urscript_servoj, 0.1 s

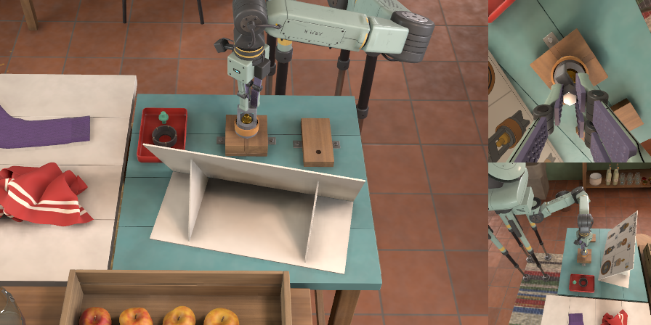R joints -10 108 72 99 69 104 40, 577 -319 139, 0 0 -100, -73 69 0, 13. Torso joints 545. Camera 1653 -476 1225, -63 9 -77, 12 99 1
servoj([-0.1828, 1.8812, 1.2564, 1.7207, 1.2062, 1.8162, 0.6924])
rq_move(227)
set_torso([0.545])

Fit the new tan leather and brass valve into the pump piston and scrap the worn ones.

servoj([-0.1791, 1.8724, 1.2473, 1.7190, 1.2118, 1.8274, 1.1653])
rq_move(243)
